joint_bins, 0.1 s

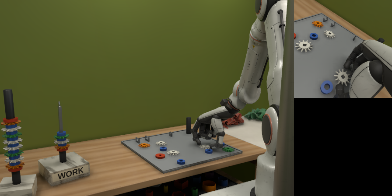R joints 31 24 117 55 43 -106, 574 -139 12, -5 20 -98, 97 23 0, 30, tips 23 30 157, 23 103 159, 8 61 105, -14 57 94, -30 55 84. Torso joints 460. Base. Camera -384 588 448, 89 -42 -19, -43 -90 -1

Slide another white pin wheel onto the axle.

128 130 128 131 127 125 47 129 132 126 129 124 126 128 128 128 128 128 128 128 128 128 128 128 128 128
